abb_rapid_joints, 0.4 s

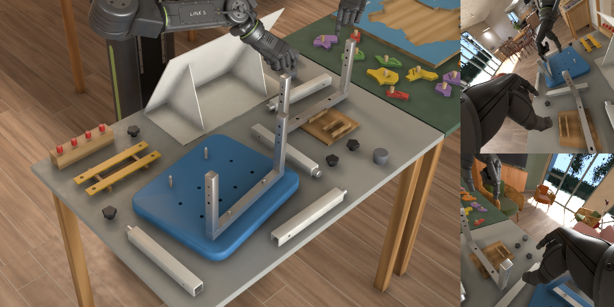R joints 66 34 -95 109 30 -47 83, 479 17 276, -7 34 -94, 95 32 5, 34, tips 12 7 104, 13 72 106, 5 36 62, -9 34 55, -18 33 50. L joints 86 62 -110 96 126 -37 -53, 495 226 309, -6 -12 -99, -44 89 -9, 34, tips 13 -7 105, 13 -71 105, 5 -36 62, -8 -34 55, -18 -33 50. Torso joints 874. Base. Camera 1412 -1037 1203, -55 52 -66, 68 73 1
T_ROB_R: MoveAbsJ [65.8,34.0,-95.4,108.8,29.9,-46.6,82.6], vmax, fine, tool0;
T_ROB_R: g_MoveTo 34.5;
T_ROB_R: Set_thumb [12.4,6.8,104.4];
T_ROB_R: Set_index [12.6,71.5,105.6];
T_ROB_R: Set_middle [5.5,36.2,62.5];
T_ROB_R: Set_ring [-8.7,34.2,55.3];
T_ROB_R: Set_little [-18.1,32.6,50.1];
T_ROB_L: MoveAbsJ [86.2,62.2,-110.3,96.0,125.9,-37.5,-53.3], vmax, fine, tool0;
T_ROB_L: g_MoveTo 34.2;
T_ROB_L: Set_thumb [13.1,-7.1,104.7];
T_ROB_L: Set_index [12.9,-71.5,105.4];
T_ROB_L: Set_middle [5.0,-36.3,62.1];
T_ROB_L: Set_ring [-8.0,-33.8,55.2];
T_ROB_L: Set_little [-17.7,-32.6,50.0];
Set_torso [873.9];
Set_base [0.0,0.0,0.0];

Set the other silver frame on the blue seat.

T_ROB_R: MoveAbsJ [54.5,24.2,-90.3,107.2,15.3,-63.3,103.6], vmax, fine, tool0;
T_ROB_R: g_MoveTo 34.7;
T_ROB_R: Set_thumb [12.4,6.6,104.4];
T_ROB_R: Set_index [12.6,71.7,105.6];
T_ROB_R: Set_middle [5.5,36.4,62.1];
T_ROB_R: Set_little [-17.3,32.7,49.5];
T_ROB_L: MoveAbsJ [78.4,65.4,-104.7,85.1,130.5,-54.7,-85.1], vmax, fine, tool0;
T_ROB_L: g_MoveTo 34.5;
T_ROB_L: Set_thumb [13.2,-6.9,104.6];
T_ROB_L: Set_index [12.9,-72.0,105.4];
T_ROB_L: Set_middle [4.8,-36.5,61.5];
T_ROB_L: Set_ring [-8.1,-33.8,55.3];
T_ROB_L: Set_little [-17.6,-32.7,50.1];
